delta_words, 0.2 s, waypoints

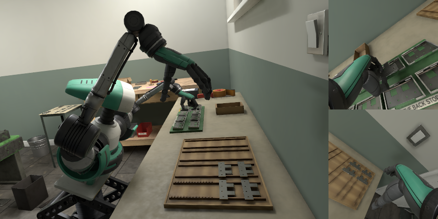R 39 130 627, -1 100 0, 99 1 -17, 96, tips 15 -12 123, 21 106 124, 4 106 125, -13 107 122, -28 104 102. L 111 393 1415, 2 99 -10, -98 4 18, 8, tips 18 -30 107, 18 -62 108, 6 -44 65, -10 -43 57, -22 -41 52. Base. Camera 1304, -3 25 97, 99 13 0

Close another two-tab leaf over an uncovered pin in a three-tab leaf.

R right 0 L left 11 down 1 away 51 tipaway 0 close 8t500498498i501503498m500500500r500501500l500500500 B500500500
